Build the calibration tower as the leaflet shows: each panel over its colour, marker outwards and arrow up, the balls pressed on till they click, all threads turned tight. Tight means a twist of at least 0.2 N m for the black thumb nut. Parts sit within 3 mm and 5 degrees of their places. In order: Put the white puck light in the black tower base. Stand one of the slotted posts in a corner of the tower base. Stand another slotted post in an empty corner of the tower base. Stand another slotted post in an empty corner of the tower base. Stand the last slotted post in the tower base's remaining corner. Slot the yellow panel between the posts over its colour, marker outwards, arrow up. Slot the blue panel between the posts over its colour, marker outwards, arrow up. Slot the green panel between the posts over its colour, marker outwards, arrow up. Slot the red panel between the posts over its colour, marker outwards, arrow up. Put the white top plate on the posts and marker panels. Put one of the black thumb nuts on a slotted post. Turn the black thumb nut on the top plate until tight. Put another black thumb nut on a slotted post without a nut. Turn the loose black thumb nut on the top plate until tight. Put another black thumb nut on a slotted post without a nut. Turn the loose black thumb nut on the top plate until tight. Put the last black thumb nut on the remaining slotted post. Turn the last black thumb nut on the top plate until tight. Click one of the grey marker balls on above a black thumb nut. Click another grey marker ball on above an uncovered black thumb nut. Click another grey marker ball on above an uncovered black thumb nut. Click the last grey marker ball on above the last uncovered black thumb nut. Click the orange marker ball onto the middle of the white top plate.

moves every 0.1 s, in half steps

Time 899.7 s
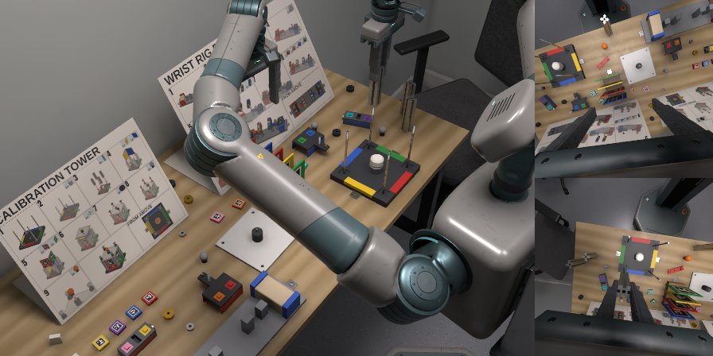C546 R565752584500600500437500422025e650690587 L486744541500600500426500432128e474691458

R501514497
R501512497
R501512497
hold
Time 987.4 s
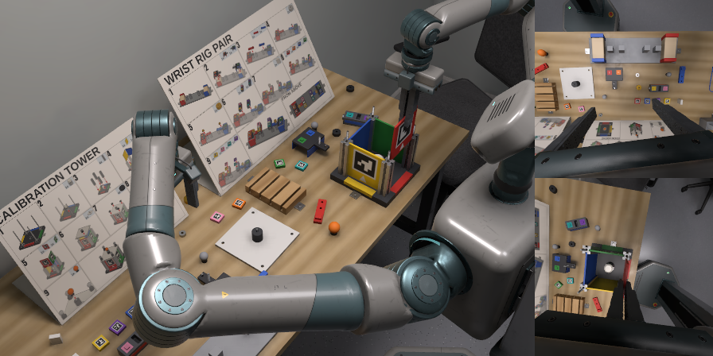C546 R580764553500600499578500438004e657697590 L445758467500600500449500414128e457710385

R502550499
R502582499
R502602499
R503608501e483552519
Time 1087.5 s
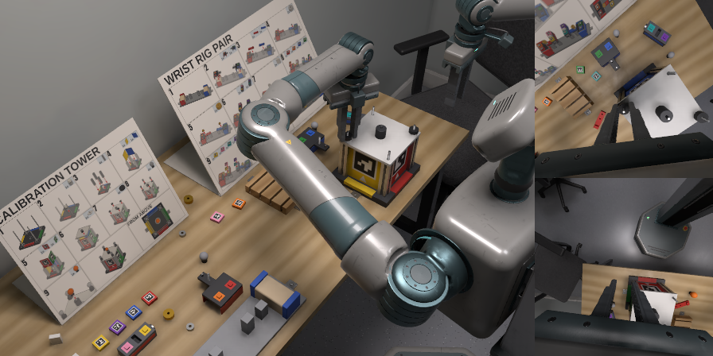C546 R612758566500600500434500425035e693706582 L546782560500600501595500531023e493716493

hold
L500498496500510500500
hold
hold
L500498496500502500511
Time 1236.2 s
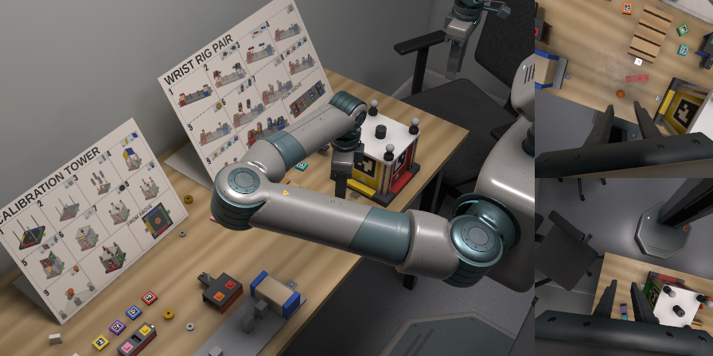C546 R617758593499600500446500416032e695708622 L537788513501600500517500599045e482717447

L488578486499490503500
L495562493
L499542498500498500500
L501528497
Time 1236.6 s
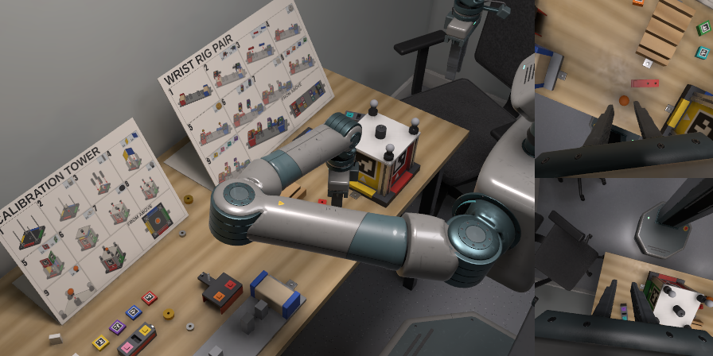C546 R617758593500600500446500416032e695708622 L535801511500600500511500599045e481725446

L501516497
L501508497
L499504498
hold
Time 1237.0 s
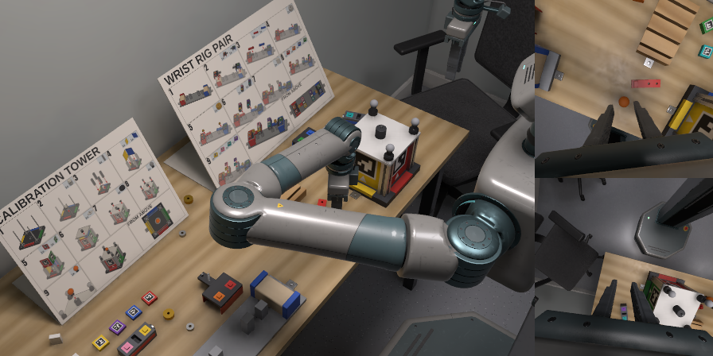C546 R617758593500600500446500416032e695708622 L535804511500600500511500599045e480727446

hold
hold
hold
L499516498
L499536498
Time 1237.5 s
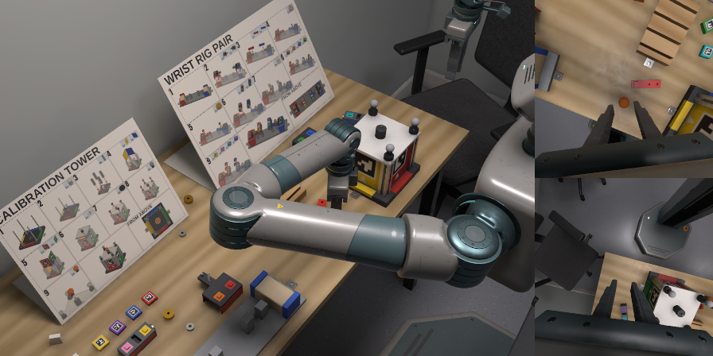C546 R617758593500600500446500416032e695708622 L535805511500600500511500599045e480727446

L499550498
L499552498
L499542498e500524504
L499532498
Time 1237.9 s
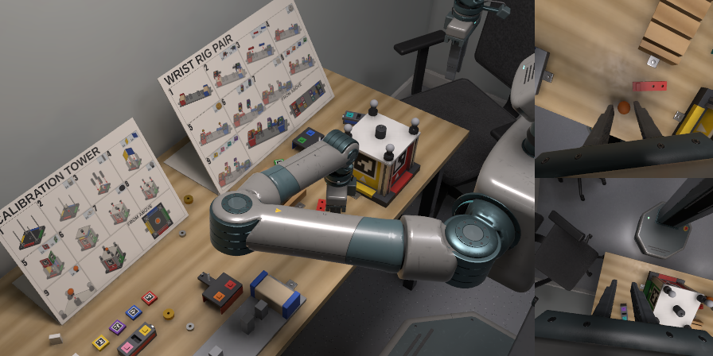C546 R617758593500600500446500416032e695708622 L535814511500600500511500599045e480733447

L499518498
L501510497
hold
hold
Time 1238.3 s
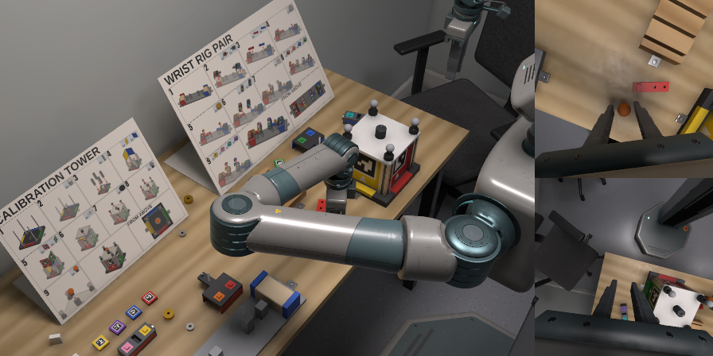C546 R617758593500600500446500416032e695708622 L534816511500600500511500599045e480734447

hold
L502498499501500502460
L502498499501500502460
L499498498500500500471
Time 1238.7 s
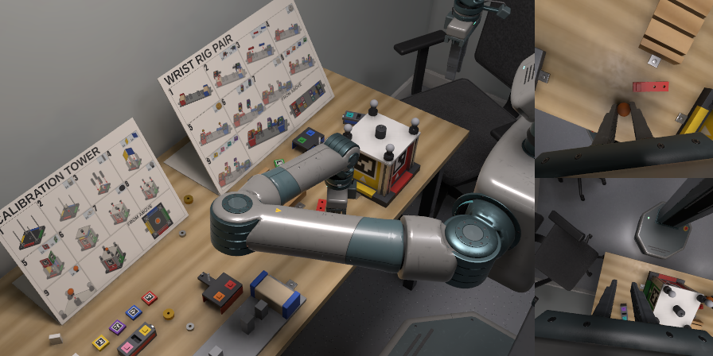C546 R617758593500600500446500416032e695708622 L535816511500600500511500599027e480734448

hold
hold
hold
L502472499
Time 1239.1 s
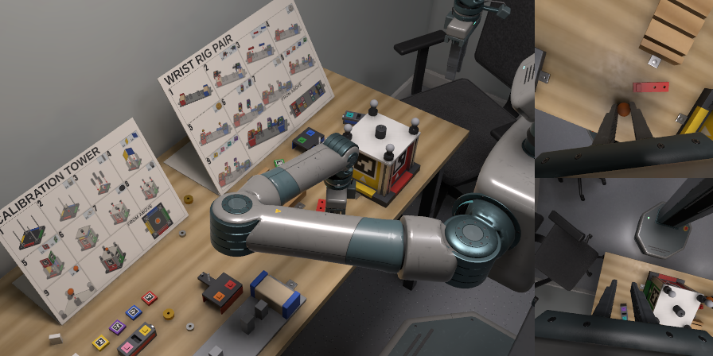C546 R617758593500600500446500416032e695708622 L534816511500600500511500599027e480734447

L505442502
L512406513
L519386527
L531380546500502500500
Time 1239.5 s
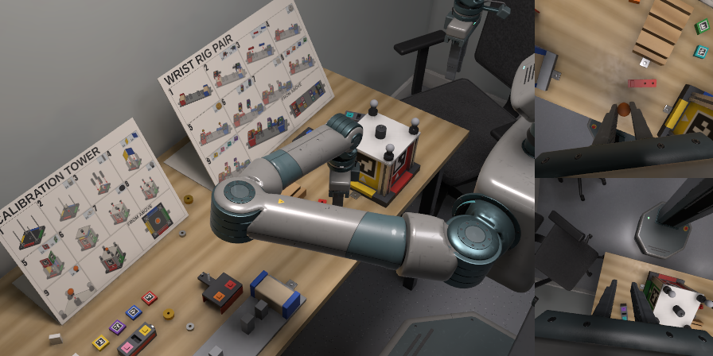C546 R617758593500600500446500416032e695708622 L536803513500600500511500599027e481726449

L542384561e528420569
L551394574500504500500e537424586
L558404585e545428596
L561414592
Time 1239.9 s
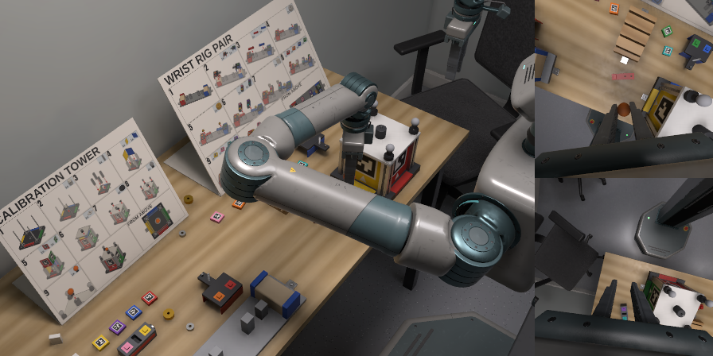C546 R617758594500600500446500416032e695708622 L545783527500600500513500599027e487713462

L564420595500502500500
L566426599
L566430601502504499500
L570432604e572460598
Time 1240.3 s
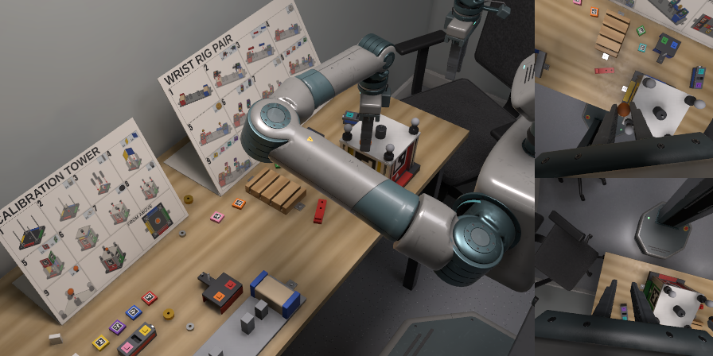C546 R617758594500600500446500416032e695708622 L554772542500600499514501599027e497704480

L570436604
L565450597503502501500
L558468585
L538496556
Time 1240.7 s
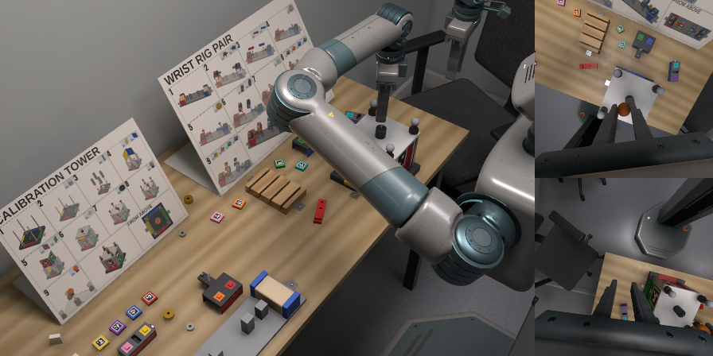C546 R617758594500600500446500416032e694708622 L566763561500600499515501599027e509699495

L517518527
L504528505
L499524498
L501516497
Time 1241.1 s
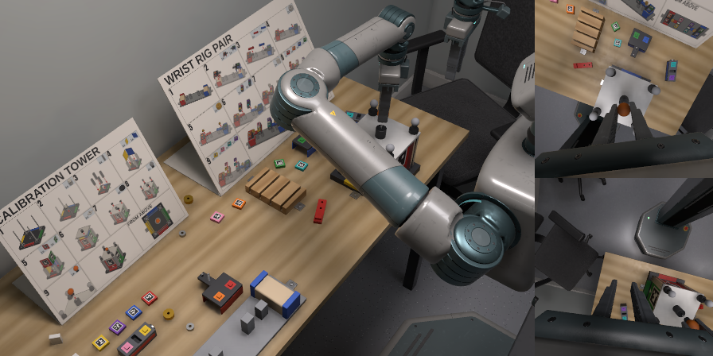C546 R617758593500600500446500416032e694708622 L567767563500600500515500599027e511701499

L503510497e501504504
Le503498501
hold
L499500496
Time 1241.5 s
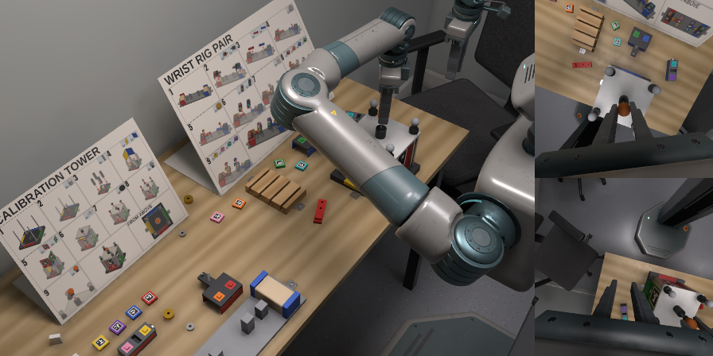C546 R617758594500600500446500416032e695708622 L568768563500600500515500599027e511701499

hold
hold
hold
L499502498
L499506498
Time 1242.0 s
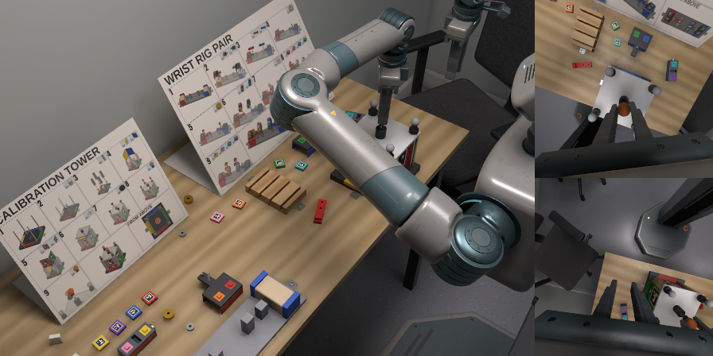C546 R617758594500600500446500416032e694708622 L567768563500600500515500599027e511701499

L499510496
L499514496
L499514496
L499514498
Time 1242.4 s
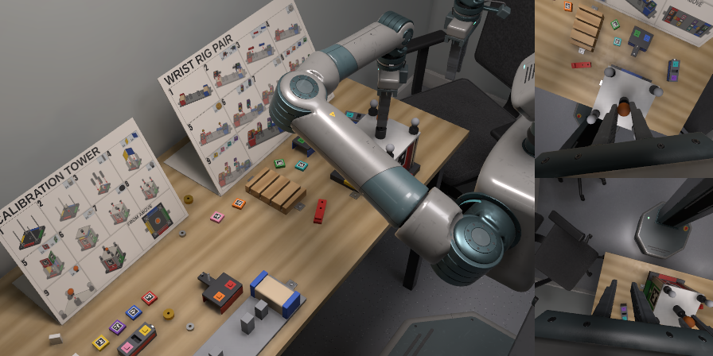C546 R617758594500600500446500416032e694708622 L567771563500600500515500599027e511703499

hold
hold
hold
L499498498500500500500
